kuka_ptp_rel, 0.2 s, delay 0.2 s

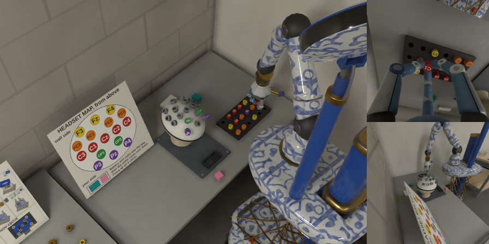R joints 20 33 0 129 -6 15 -98, 395 -123 847, 3 -4 -100, 9 100 -3, 15, tips 0 -16 146, 13 8 146, -13 7 146. Torso joints 574. Base. Camera -400 913 2331, 49 -37 -79, -61 -79 -1

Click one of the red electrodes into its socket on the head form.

PTP_REL {A1 -12.19, A2 -5.33, A3 -4.85, A4 1.48, A5 -2.01, A6 2.85, A7 11.22}
GRIP(0.0)
